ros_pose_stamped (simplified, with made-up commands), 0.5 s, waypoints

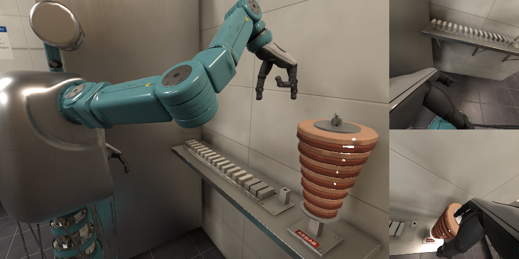R 432 -575 423, 0 -1 -100, 66 -76 1, 54, tips 15 -1 125, 15 93 126, 6 44 74. L 228 50 56, -29 -70 -65, -90 -3 44, 96, tips 15 12 123, 21 -106 124, 4 -106 125. Base. Camera -135 -791 509, 70 65 -31, 68 -73 -2
right_pose: {position: {x: 0.4317, y: -0.5752, z: 0.4234}, orientation: {x: 0.937, y: 0.350, z: -0.001, w: 0.004}}
right_gripper: {position: 0.0538}
right_thumb: {thumb_x: 0.0147, thumb_y: -0.0007, thumb_z: 0.1246}
right_index: {index_x: 0.0152, index_y: 0.0926, index_z: 0.1263}
right_middle: {middle_x: 0.0062, middle_y: 0.0436, middle_z: 0.0739}
left_pose: {position: {x: 0.2276, y: 0.0504, z: 0.0557}, orientation: {x: 0.707, y: -0.569, z: 0.117, w: 0.403}}
left_gripper: {position: 0.0960}
left_thumb: {thumb_x: 0.0152, thumb_y: 0.0120, thumb_z: 0.1231}
left_index: {index_x: 0.0212, index_y: -0.1056, index_z: 0.1242}
left_middle: {middle_x: 0.0041, middle_y: -0.1062, middle_z: 0.1253}
base: {forward: 0.0000, left: 0.0000, turn_left: 0.000}

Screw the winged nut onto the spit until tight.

right_pose: {position: {x: 0.4316, y: -0.5094, z: 0.4266}, orientation: {x: 0.910, y: 0.414, z: 0.000, w: -0.003}}
right_gripper: {position: 0.0541}
right_index: {index_x: 0.0152, index_y: 0.0940, index_z: 0.1251}
right_middle: {middle_x: 0.0060, middle_y: 0.0434, middle_z: 0.0735}
left_pose: {position: {x: 0.2274, y: 0.0502, z: 0.0553}, orientation: {x: 0.707, y: -0.569, z: 0.117, w: 0.403}}
